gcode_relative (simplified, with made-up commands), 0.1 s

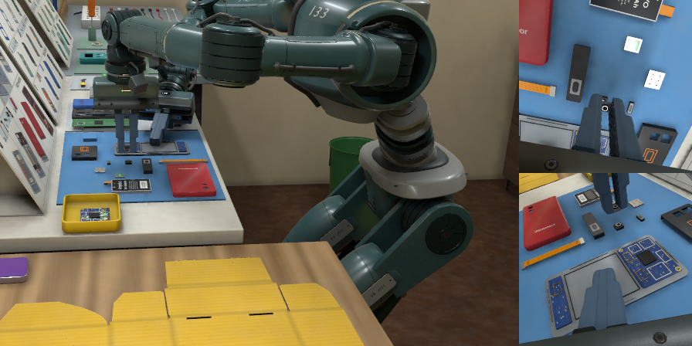R 409 -5 18, 26 86 -43, 96 -29 1, 0. L 467 96 38, -1 0 -100, 100 -1 -1, 9. Base. Camera 507 1454 487, -19 -92 -34, -98 19 5

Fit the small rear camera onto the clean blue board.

T2 G91 G1 X-2.2 Y-16.8 Z-0.8 A0.0 B0.0 C0.0 S8.2
